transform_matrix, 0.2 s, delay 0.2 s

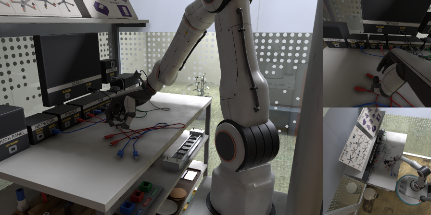R 564 -184 32, 15 48 -87, 95 -31 0, 8, tips 24 45 155, 25 88 157, 9 61 105, -14 57 94, -30 56 85. Base. Camera -1 608 415, 40 -87 -30, -91 -42 -1
matrix: 0.274 0.949 0.154 0.564 0.821 -0.314 0.476 -0.184 0.500 -0.004 -0.866 0.032; gripper: 0.008; thumb: 0.024 0.045 0.155; index: 0.025 0.088 0.157; middle: 0.009 0.061 0.105; ring: -0.014 0.057 0.094; little: -0.030 0.056 0.085
base: 0.000 0.000 0.000

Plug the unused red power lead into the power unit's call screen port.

matrix: 0.247 0.959 0.137 0.568 0.830 -0.282 0.481 -0.168 0.500 -0.005 -0.866 0.022; middle: 0.009 0.062 0.105
